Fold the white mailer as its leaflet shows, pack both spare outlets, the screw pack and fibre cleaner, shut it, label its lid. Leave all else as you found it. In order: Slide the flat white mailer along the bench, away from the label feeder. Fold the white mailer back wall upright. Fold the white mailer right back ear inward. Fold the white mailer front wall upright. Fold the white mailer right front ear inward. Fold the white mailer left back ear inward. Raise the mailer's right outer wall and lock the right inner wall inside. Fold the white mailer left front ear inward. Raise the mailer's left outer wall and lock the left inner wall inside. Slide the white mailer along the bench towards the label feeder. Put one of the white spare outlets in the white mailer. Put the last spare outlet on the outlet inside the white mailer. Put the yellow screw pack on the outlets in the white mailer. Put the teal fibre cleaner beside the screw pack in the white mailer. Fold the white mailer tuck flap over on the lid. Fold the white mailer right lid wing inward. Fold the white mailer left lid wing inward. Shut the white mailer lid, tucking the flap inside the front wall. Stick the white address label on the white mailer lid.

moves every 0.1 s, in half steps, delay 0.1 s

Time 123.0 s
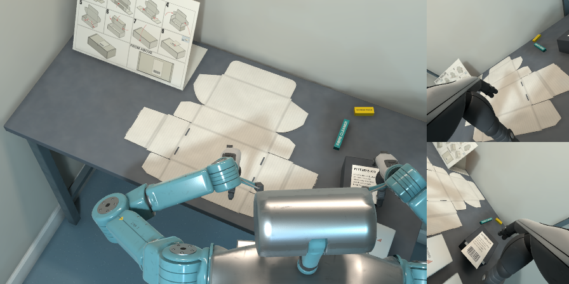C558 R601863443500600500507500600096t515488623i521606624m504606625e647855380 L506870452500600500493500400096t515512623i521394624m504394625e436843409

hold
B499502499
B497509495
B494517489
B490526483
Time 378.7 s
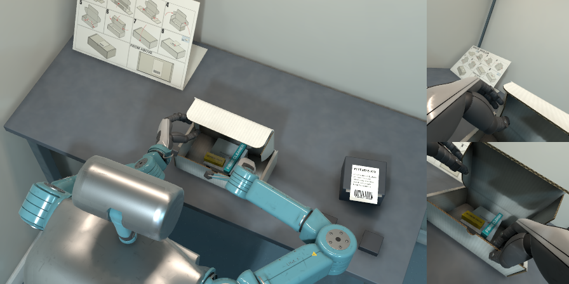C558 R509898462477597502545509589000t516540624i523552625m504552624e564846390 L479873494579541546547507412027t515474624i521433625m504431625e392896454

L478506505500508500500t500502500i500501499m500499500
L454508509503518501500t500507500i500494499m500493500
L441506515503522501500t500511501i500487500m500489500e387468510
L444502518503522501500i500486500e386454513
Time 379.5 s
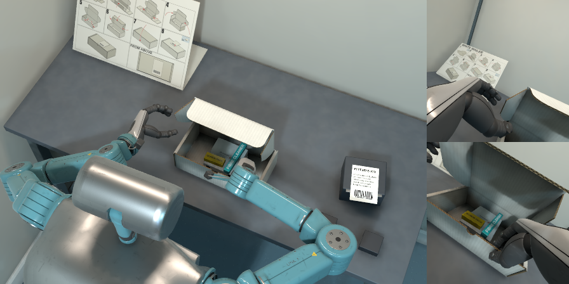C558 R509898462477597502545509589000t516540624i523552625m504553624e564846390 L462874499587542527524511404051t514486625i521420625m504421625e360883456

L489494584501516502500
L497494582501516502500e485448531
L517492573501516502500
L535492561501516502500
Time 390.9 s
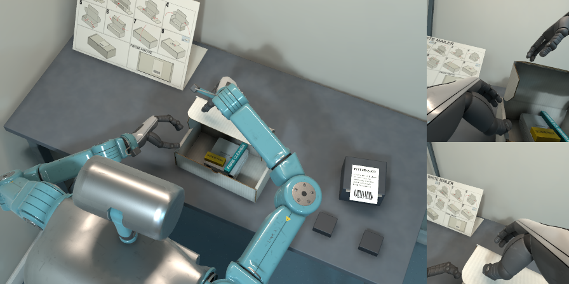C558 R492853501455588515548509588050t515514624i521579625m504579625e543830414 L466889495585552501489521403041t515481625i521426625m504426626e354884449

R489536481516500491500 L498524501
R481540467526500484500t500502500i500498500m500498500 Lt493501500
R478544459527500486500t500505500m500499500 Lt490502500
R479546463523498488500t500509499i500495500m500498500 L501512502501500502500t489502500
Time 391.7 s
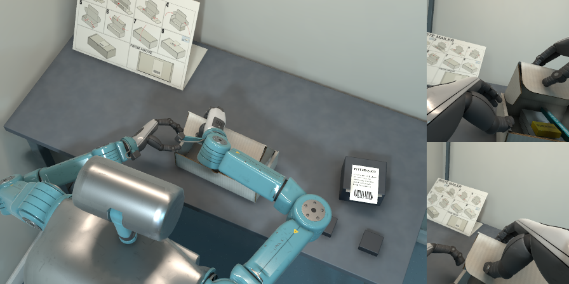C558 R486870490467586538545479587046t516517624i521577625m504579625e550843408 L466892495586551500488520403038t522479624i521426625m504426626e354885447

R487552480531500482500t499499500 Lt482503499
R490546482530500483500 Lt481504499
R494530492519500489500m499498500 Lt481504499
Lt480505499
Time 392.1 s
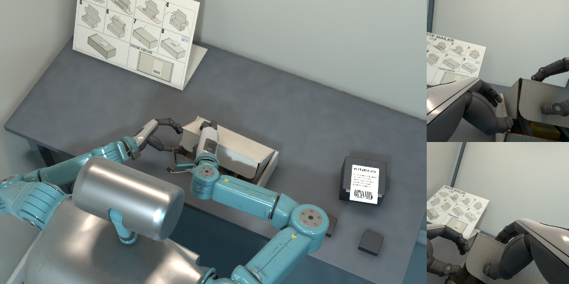C558 R484879486477579557540455579047t515515624i521577625m504578625e550853405 L466891495586551500489520403038t520479624i521426625m504426626e354885447

R502506504 Lt480505499
Rt499501500 Lt479505498
Rm500498500 Lt478505498
R503506507t499502500
R503510507499500498500 Lt477506498
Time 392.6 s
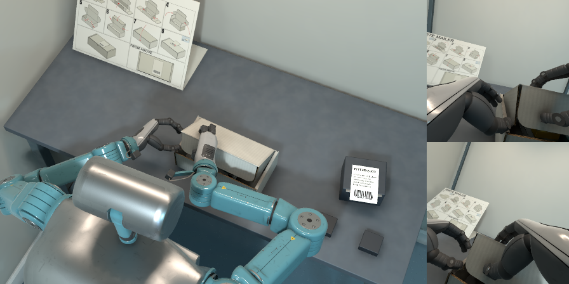C558 R483880485478577560540451578048t515515624i521577625m504578625e550855405 L467891495586550500489520403038t519479624i521426625m504426626e355886447

R505516507t500502500
R503520503505500496500t500503500 Lt477506497
R500524500512502493500 Lt476507497
R498526496518502490500m500498500
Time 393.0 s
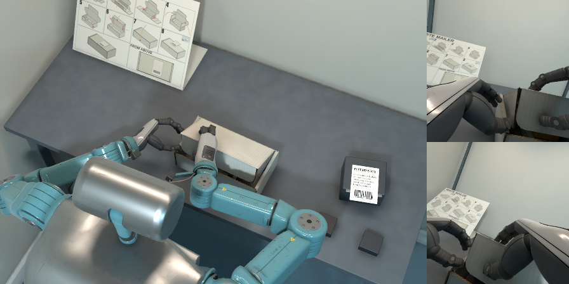C558 R483882485479576561538449577048t515515624i521578625m504577625e550856404 L467891495587550500489520403038t518479624i521426625m504426626e355886447

R498524496517502488500t500504500e493522494 Lt476507497
R500516500510500493500e496510500 Lt475507497
Re498502501
R502506505m501497500 Lt475508496
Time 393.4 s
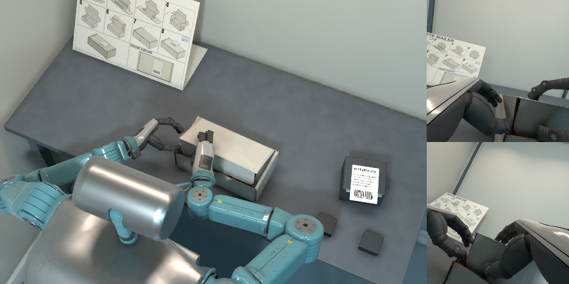C558 R482885484483570569535438571047t515516625i521578625m504578626e548861403 L467891495587550500489520403039t517479624i521426625m504426626e355886448

R502504505499502498500
hold
Rt499503500 Lt476508497
Lt476509497
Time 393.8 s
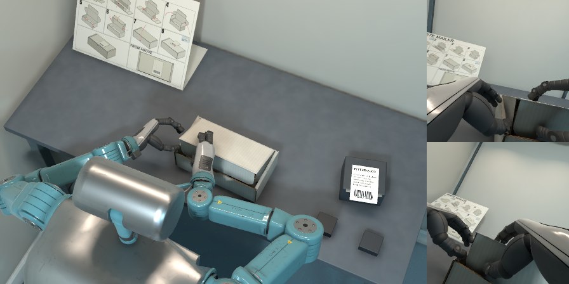C558 R482885484484570570535438570047t516516625i521578625m505578626e548861403 L467890495587550501489520403039t516480624i521426625m504426626e355886448

R500504504m499496499
R496504495492504501500 Lt477509497
R489504485486506502500
R484504479484508503500t499502499 Lt477509497
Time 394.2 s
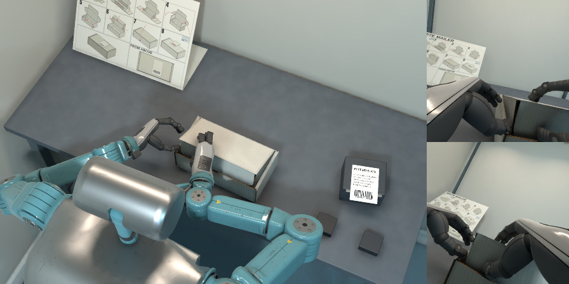C558 R482885483484572568537441572047t515517625i521578625m504580626e548861403 L467890495587550501489520403039t516480624i521426625m504426626e355886448

R481506478485508505500 Lt477509497
R484516479485504505500t500499499m500493498 Lt478510497
R488526481484500507500t501498500e495504502 L495522504
R492532486484500509500m500493498
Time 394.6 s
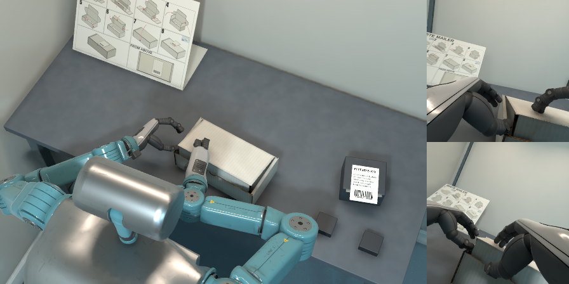C558 R479887477485578560541450576045t514518624i521578625m504578625e545862405 L467890495587550500489520403040t516481624i521426625m504426626e355886448

R494532492486500508500
R497536497491500504500 Lt479509498
R497540499m500491499 L493520505
R497538499 L488504507
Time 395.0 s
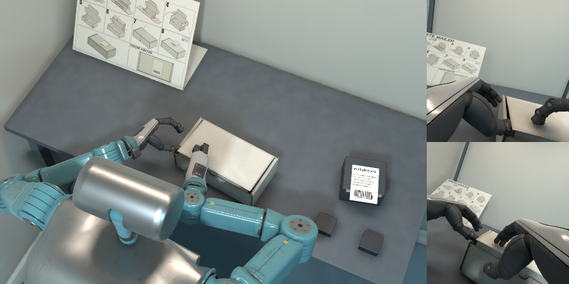C558 R478891475481581556543456579048t515517624i521578625m504581624e545864404 L467890495587550501489520403040t516481624i521426625m504426626e355886448

Rm499487500 L480482513t480510497
Rm498486500 L463462521t481509497
R508524503m497484500 L455452526t487505498e452432525
R512502501m496483500 L466460522t493499498
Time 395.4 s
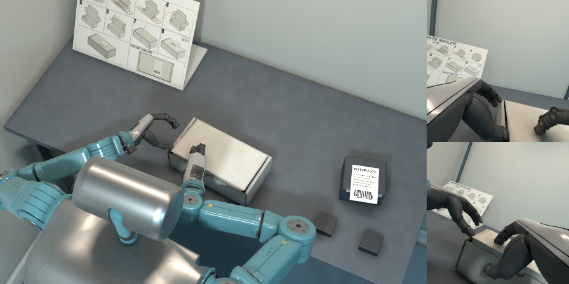C558 R477894475482581556542455579047t515517624i521578625m506579625e544865404 L462885498586551502490520403049t500490623i521426625m504426626e352882450

R503468501e504476509 L488484507t512493502
R503470501m498494499 L500498500t516491502
R501486502m499504500 Lt515493502
Rm500508500
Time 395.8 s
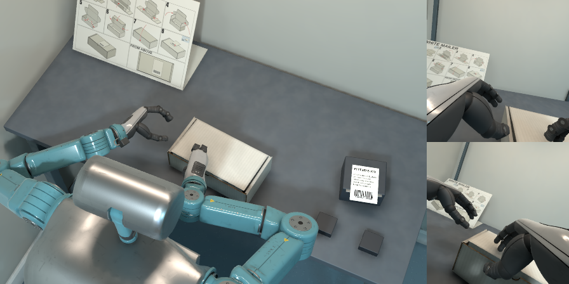C558 R477890475481582554543457580041t515517624i521578625m504567625e545862405 L459882499586552501489521403044t507485624i521426625m504426626e347875452

Rm501509501 L500502500t503498500
hold
hold
L498502501
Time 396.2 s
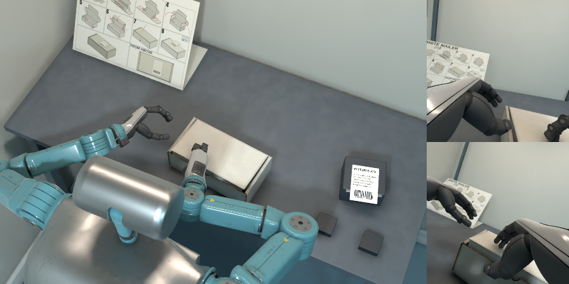C558 R477889475481582554543458580045t515517624i521578625m504577625e545862405 L459882499586552501489521403040t515481625i521426625m504426626e347875452

L498504501
hold
hold
hold
R493502484500508500500
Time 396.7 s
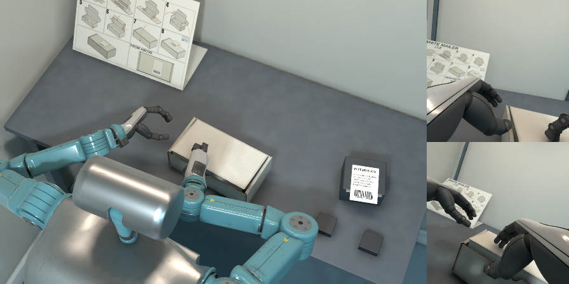C558 R477889475481582554543458580045t515517624i521578625m504577625e545862405 L459882499586552501489521403040t515481625i521426625m504426626e347875452

R485504471500514500500
R488514477500512500500
R496526491
R500532500e497510497
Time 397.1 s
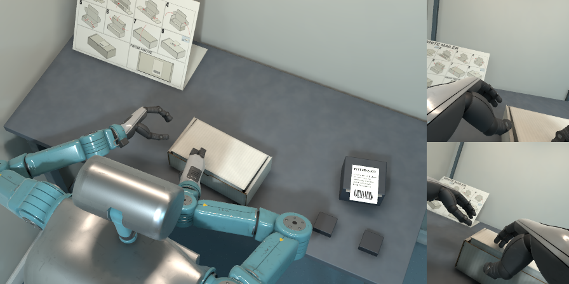C558 R476890471485582555548457576046t515517624i521578625m504578626e541865406 L459882499586552501489521403040t515481625i521426625m504426626e347875452

R500528500
R500516500
L501500502
R501512502m499497500
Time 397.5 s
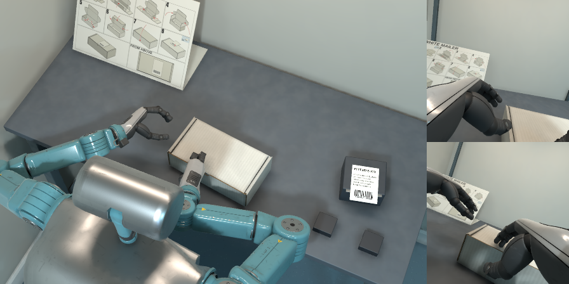C558 R476894471485581556549456576047t515517624i521578625m505579625e541867405 L459882499586552501489521403040t515481625i521426625m504426626e347875452

Rm499497500
Rm499496500
R501514502m499496501
R501516502
Rm499495501
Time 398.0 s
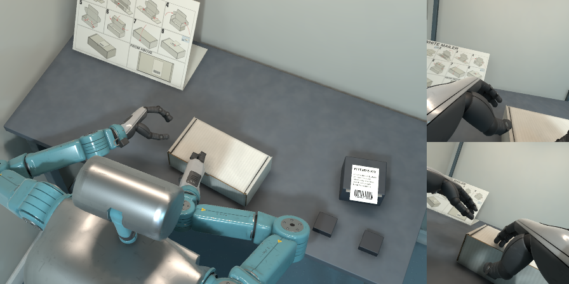C558 R476894471486581557549456575047t515517624i521578625m505579625e541867405 L459882499586552501489521403040t515481625i521426625m504426626e347875452

hold
hold
Rm498494501
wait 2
Rm499494501
hold
R501506502m499493500
R501492502m499493500
R501474502
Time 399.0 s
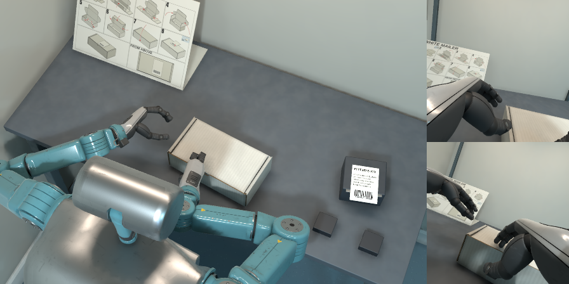C558 R475894471486581557548455575046t515517624i521578625m504579626e541867406 L459882499586552501489521403040t515481625i521426625m504426626e347875452

R500462500e504478509
R499470498m501503500
Rm501505500
hold
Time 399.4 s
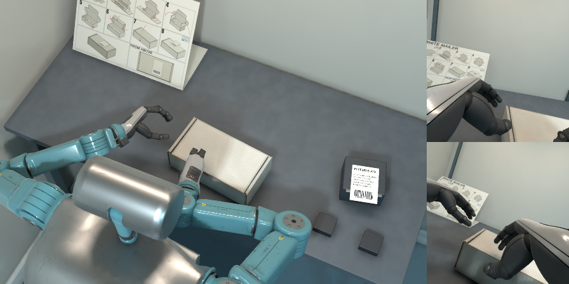C558 R476888471485582555549457576043t515517624i521578625m503572626e541864407 L459882500586552501489521403040t515481625i521426625m504426626e347875452

hold
hold
Re494532485
Re485562470
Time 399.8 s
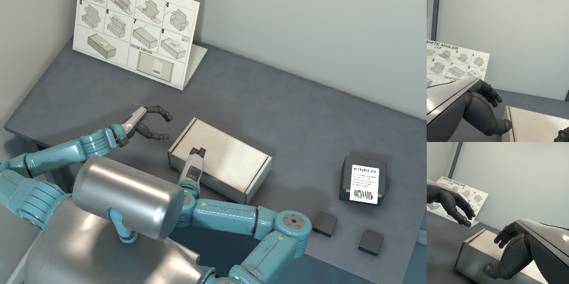C558 R476888471485582555549457576046t515517624i521578625m504577626e541864407 L459882500586552501489521403040t515481625i521426625m504426626e347875452

R500502500e477574462
Re472572460
Re464570459
Re460566459
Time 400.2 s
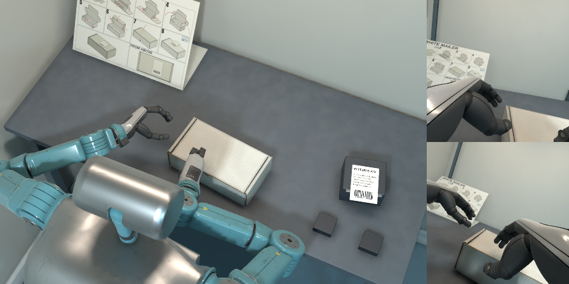C558 R475888471485582555549458576046t515517624i521578625m504577626e537878400 L459882500586552501489521403040t515481625i521426625m504426626e347875452

Re455562456
Re448558457
Re442554458
Re440548458
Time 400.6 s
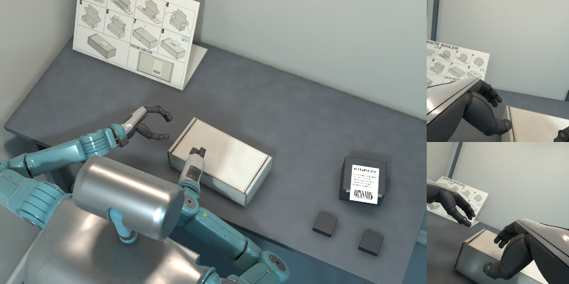C558 R476888471485582555549458576046t515517624i521578625m504577626e527891391 L459882500586552501489521403040t515481625i521426625m504426626e347875452

Re457530471
R500500500
hold
hold
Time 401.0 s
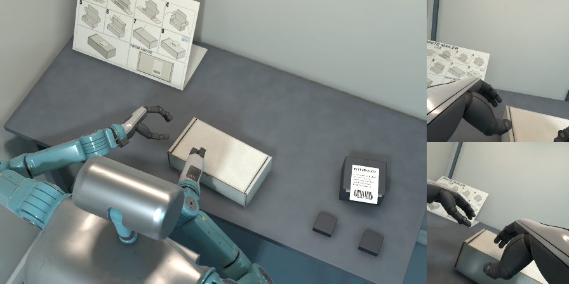C558 R476888471485582555549458576046t515517624i521578625m504577626e519898385 L459882500586552501489521403040t515481625i521426625m504426626e347875452

hold
R526468491504500494500t500503500i500497500m500496500 L515496500507512506500t500496500i500503500m500504500
R556438482509498490500t500509500i500491500m500491500 L529494501514526511500t500495500i500505500m500505500
R579442476510498489500t500510500i500489500m500494500 L535490500516532512500t500499500i501500500m500501500
R594464474510500489500t500504500i500495500m500494500e581484460 L533490501518532512500t501493498i500504499m500502499
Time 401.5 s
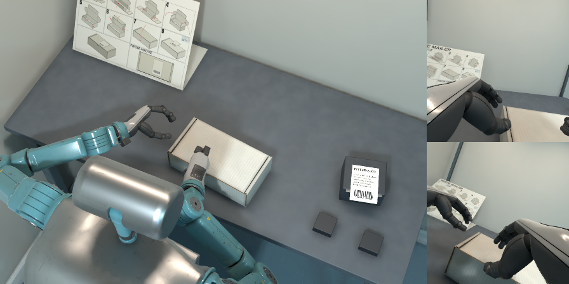C558 R481881470488581558547453575039t515520624i521574625m504573626e523896385 L462882499583555496479525405034t515478625i521428625m504429626e348871456

R601480482511500486500t500503500i500496500m500496500e590478445 L533490501518530512500t500499500i500502500m500501500
R604488494511498486500t499500500m500499500e586472438 L535490500516530512500t500496500i500503500m500502500
R606492497510498489500t500508499i500493499m500497499e581468432 L534490498516532512500t500492498i500505499m500503499
R606494493510500489500t500499500i500499500m500499500e574464424 L532490499516532512500t500501500i500500501m499500500
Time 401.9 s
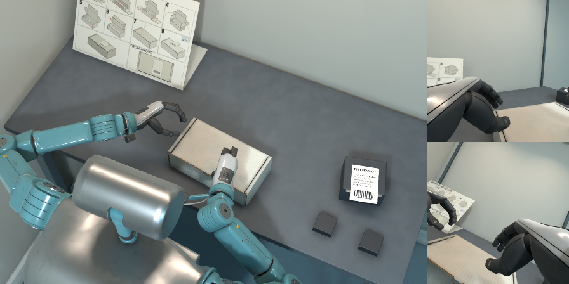C558 R502876466495577564541443571027t515525624i521567625m504567626e541892375 L469880499576564485456533417029t515475624i521431625m504431625e352863466

R605498485510500489500t501506499i500496499m500497499e568460416 L533490501516530512500m500499500
R602500475510498489500t500499500i500503500m500501500e561454406 L535490500518530512500i500497501
R600500463509498490500m500501500e552448399 L537490499519530514500
R597500453510500489500t499498501e542442392 L536488497519532514500
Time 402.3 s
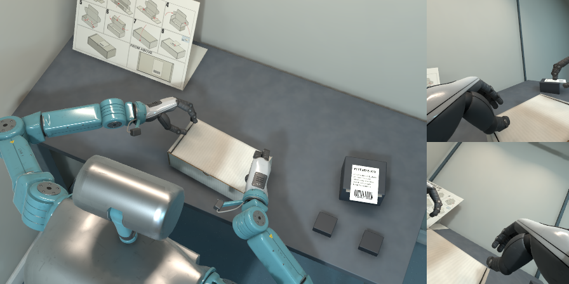C558 R525875463500572569536435567020t516530624i521563625m504565625e556883357 L476879499565572478436538433029t515475624i521431626m504431625e359854475

R591500443510500489500 L534490498516532512500
R586504438510500489500 L534492498516532512500
R587504444512500488500 L536490497518532512500
R594506455511500486500 L535488496518530512500
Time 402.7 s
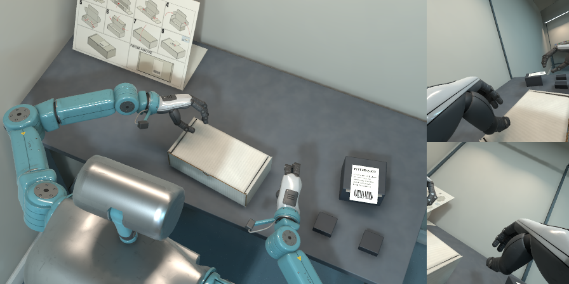C558 R545875452505566575530428562024t515527624i521566625m504567625e563870333 L483877498552581474419538455030t515475624i521431626m504430625e369850481

R598508464510498487500 L535490496516530512500
R599512467510498487500 L536492497517530514500
R601516467510500489500 L536492497519532514500e566482515
R603520466510500489500 L536490497518530512500
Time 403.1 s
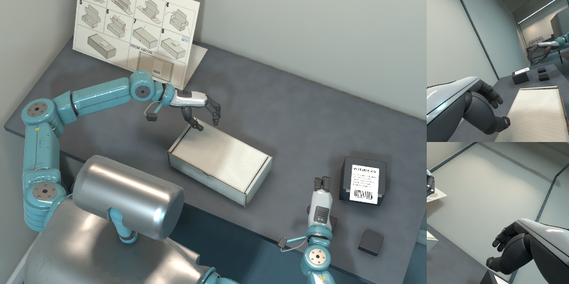C558 R565876444510560580522421557024t515528625i521566625m504567625e559865319 L490875497538589474408534480030t515475624i521431626m504430625e381850485

R599528467511500486500 L536490497518530512500
R594540470511500486500 L536492497516530512500
R575564476510500487500e435594550 L536492497516530512500
R549580483510500489500e438584562 L535492496516530512500
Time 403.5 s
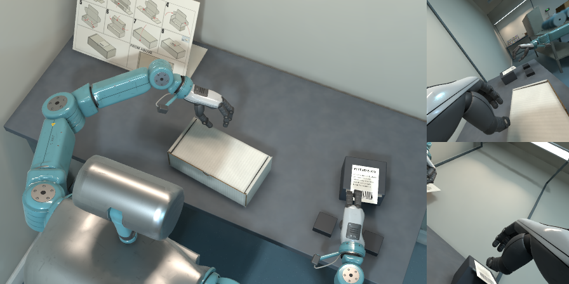C558 R587882437515552584514415550024t515528625i521566625m504567625e547881320 L497873497525595479404526505030t515475624i521430626m504430625e396845487

R523558492e460550544 L535492496518530512500
R506520499503500497500e488516516 L535492496518532512500
Re501500502 L535492496519532514500
L537492495519530514500
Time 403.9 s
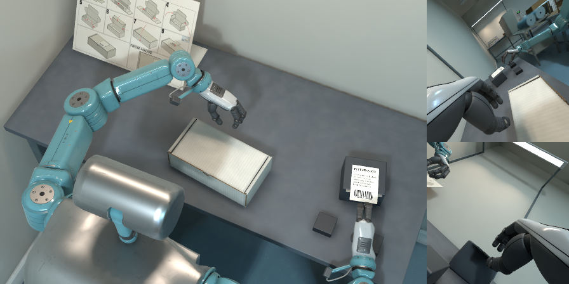C558 R594893434517547587510412546024t515528625i521566625m504567625e539893329 L503872497514598486405517527030t515475624i521430626m504430625e412840486

L535492496518530512500
L533492494516528511500
L521494497510518509500
hold
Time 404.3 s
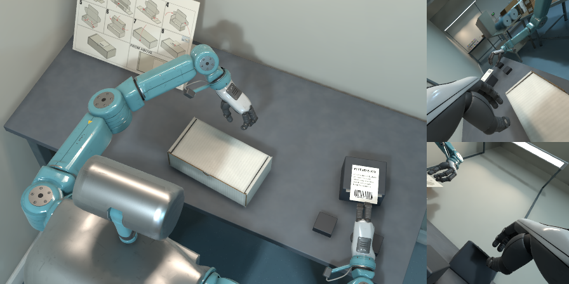C558 R594893435518547587509412546024t515528625i521566625m504567625e539892328 L510870496503600497413504550030t515475624i521430626m504430625e429833480

hold
hold
hold
hold
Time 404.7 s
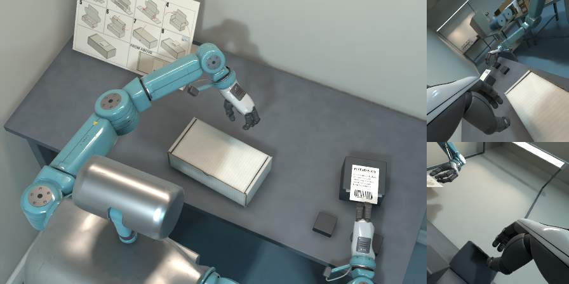C558 R593893435517547587509412546024t515528625i521566625m504567625e539892328 L512870496500600500416500554030t515475624i521430626m504430625e432832478

L500500500
L502498499
hold
hold
hold
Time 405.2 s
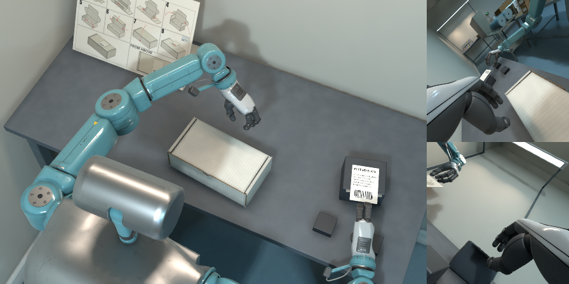C558 R594893435517547587509412546024t515528625i521566625m504567625e539892328 L512870496500600500416500554030t515475624i521430626m504430625e433832478

R506504515
R513508529
R514512537
R514510537
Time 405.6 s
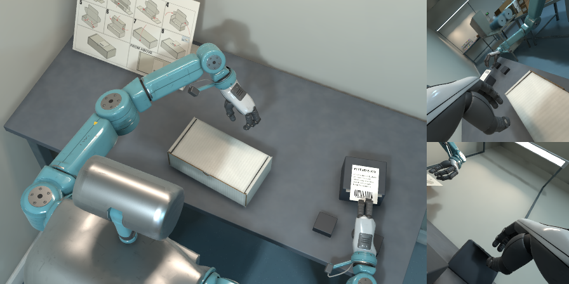C558 R595894439517547587509412546024t515528625i521566625m504567625e540893332 L512870496500600500416500554030t515475624i521430626m504430625e433832478

R512506538
R510502537
R504500524
hold
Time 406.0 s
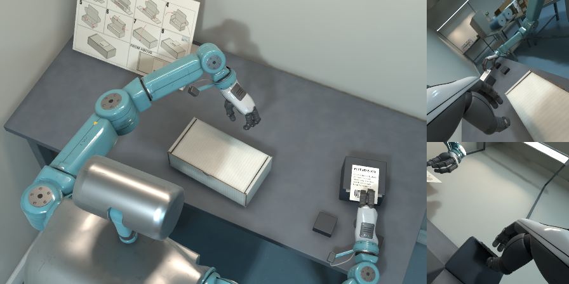C558 R598895447517547587509412546024t515528625i521566625m504567625e543893340 L512870496500600500416500554030t515475624i521430626m504430625e433832478

R500500500
Rt500504500i500499500m500497500
Rt500506500i500496500m500495500
hold
Rt500505500i500496500m500495500
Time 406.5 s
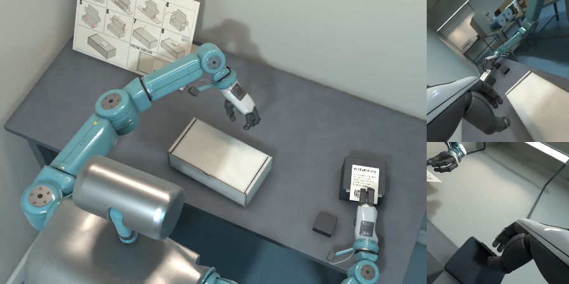C558 R598895447517547587509412546021t515529625i521566625m504565625e543893340 L512870496500600500416500554030t515475624i521430626m504430625e433832478

Rt500505500i500496500m500495500
Rt500505500i500496500m500495500
Rt500505500i500496500m500495500
Rt500505500i500496500m500495500
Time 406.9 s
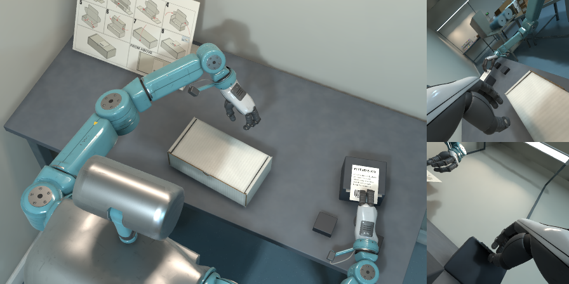C558 R598895447517547587509412546008t515536625i521560625m504558625e543893340 L512870496500600500416500554030t515475624i521430626m504430625e433832478

Rt500505500i500496500m500495500
Ri500496501m500499500
Rt500502499i500496500m500500499
Rt500502499i500498500m500497499
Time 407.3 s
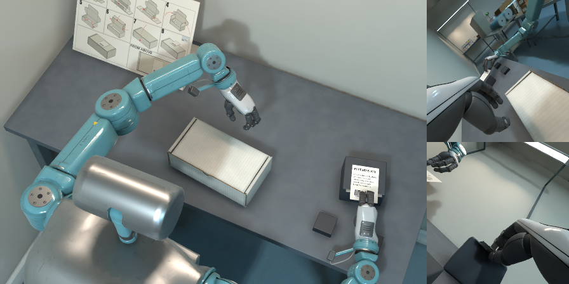C558 R598895447518547587509412546001t515540625i521556626m504555626e543893340 L512869496500600500416500554030t515475624i521430626m504430625e433832478

Rt501513495i499493496m500493497
Rt503525489i499486493m501490495
Rt504532484i498481490m501488494
Rt504530485
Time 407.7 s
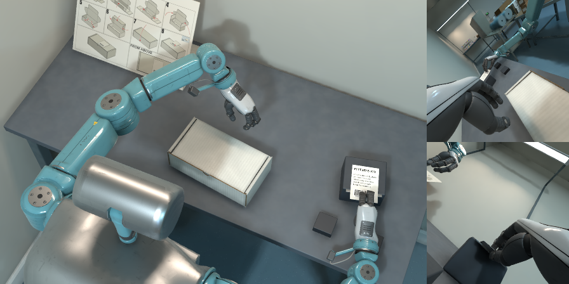C558 R598894447518547587509412546000t515542624i521554625m504555626e543893340 L512870496500600500416500554030t515475624i521430626m504430625e433832478

R500504500m500487494
Rt503528486
hold
R500504500
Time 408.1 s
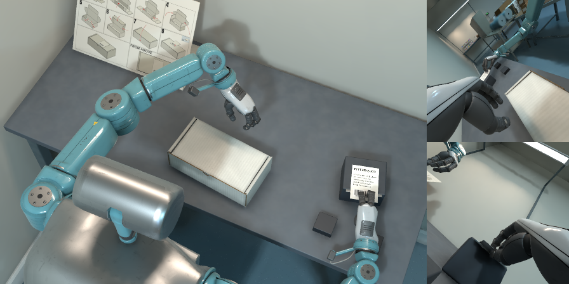C558 R598894447518546587509411545000t515543624i524553625m503554626e543893341 L512870496500600500416500554030t515475624i521430626m504430625e433832478

R499496498
R498486496
R496480495
R495470493
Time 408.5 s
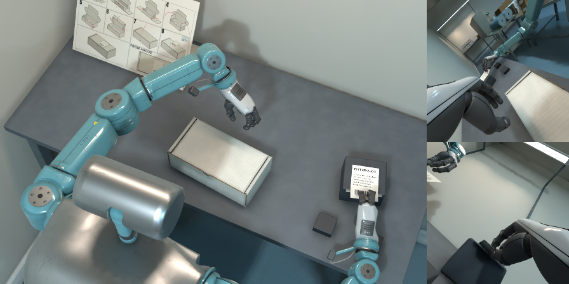C558 R598893447518547587509412546000t515543624i524553624m502553626e544892340 L512870496500600500416500554030t515475624i521430626m504430625e433832478

R496454491
R496434491
R493424488
R491428489
